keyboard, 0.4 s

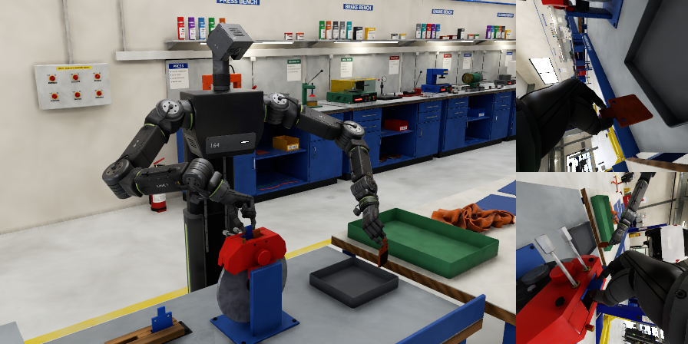R -33 476 1218, 37 83 -41, 77 -2 64, 9, tips 14 24 104, 14 53 105, 5 38 53, -8 36 47, -18 35 43. L 387 596 1389, 57 68 -46, 63 0 78, 8, tips 13 -25 104, 13 -54 105, 6 -37 53, -9 -36 47, -18 -35 43. Base. Camera 1526, 0 25 97, 100 2 0

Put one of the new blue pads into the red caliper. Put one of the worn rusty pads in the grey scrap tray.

R> f1 x9 thumb -1 -14 5 index -2 14 5 L> a3 f36 w2 k2 l2 x8
